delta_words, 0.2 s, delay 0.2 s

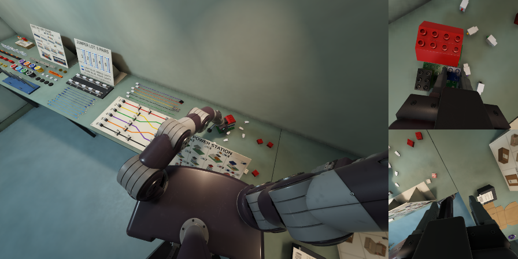R 469 521 89, 0 100 0, 75 0 -66, 74. L 221 889 523, 42 89 16, 35 0 -94, 30. Base. Head 12 60. Camera 925, 0 87 50, 100 0 0

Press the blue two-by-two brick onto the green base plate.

R right 0 L down 5 tipaway 0 close 30 B500500500
